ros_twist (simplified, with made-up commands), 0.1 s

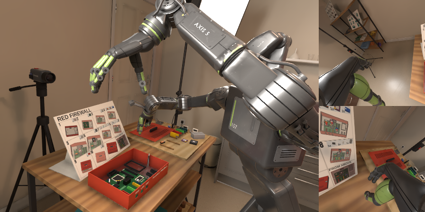R 419 -442 132, 15 3 -99, -13 -99 -5, 30, tips 15 24 124, 24 69 125, 6 69 125, -10 40 66, -22 40 59. L 578 119 479, 0 0 -100, -100 0 0, 96, tips 15 12 123, 21 -106 124, 4 -106 125, -13 -107 122, -28 -104 102. Base. Camera 610 605 568, -26 -93 -25, -97 24 11

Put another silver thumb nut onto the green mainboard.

right_twist: {linear: {x: -0.095, y: -0.244, z: 0.000}, angular: {x: -0.04, y: 0.10, z: -1.15}}
right_gripper: {position: 0.030}
right_thumb: {thumb_x: 0.000, thumb_y: 0.000, thumb_z: 0.000}
right_index: {index_x: 0.000, index_y: 0.000, index_z: 0.000}
right_middle: {middle_x: 0.000, middle_y: 0.000, middle_z: 0.000}
right_ring: {ring_x: 0.000, ring_y: 0.000, ring_z: 0.000}
right_little: {little_x: 0.000, little_y: 0.000, little_z: 0.000}
left_twist: {linear: {x: 0.000, y: 0.000, z: 0.000}, angular: {x: 0.00, y: 0.00, z: 0.00}}
left_gripper: {position: 0.096}
left_thumb: {thumb_x: 0.000, thumb_y: 0.000, thumb_z: 0.000}
left_index: {index_x: 0.000, index_y: 0.000, index_z: 0.000}
left_middle: {middle_x: 0.000, middle_y: 0.000, middle_z: 0.000}
left_ring: {ring_x: 0.000, ring_y: 0.000, ring_z: 0.000}
left_little: {little_x: 0.000, little_y: 0.000, little_z: 0.000}
cmd_vel: {linear: {x: 0.000, y: 0.000}, angular: {z: 0.00}}
